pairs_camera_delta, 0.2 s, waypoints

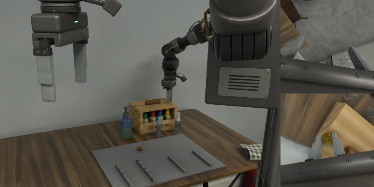R 166 32 1734, -1 96 29, -35 27 -89, 24. L -129 -17 532, 0 96 29, -23 29 -93, 110. Base. Camera 1441, 0 -96 -29

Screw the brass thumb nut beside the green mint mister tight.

R: position x=+0 y=+0 z=+0 rotation rx=+0.0 ry=+0.8 rz=+0.2 grip=-24 | L: position x=+0 y=+0 z=+0 | base forward=+0 left=+0 turn_left=+0.0
